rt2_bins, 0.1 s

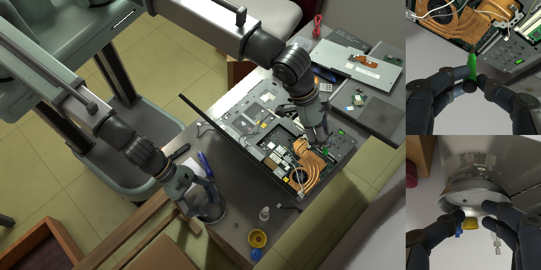R 681 -124 37, 70 10 -71, -15 99 -1, 20, tips 0 -19 146, 12 18 147, -12 18 147. L 831 173 133, 50 8 -86, -34 93 -11, 7, tips 0 11 145, 12 -12 146, -12 -13 146. Camera 864 -259 828, -36 32 -87, 78 62 -10

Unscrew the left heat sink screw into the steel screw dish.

0 128 128 128 128 128 128 215 128 128 128 128 128 128 128 128 128 129 128 128 138 128 87 255 128 128 128 128 128 128 128 128 128
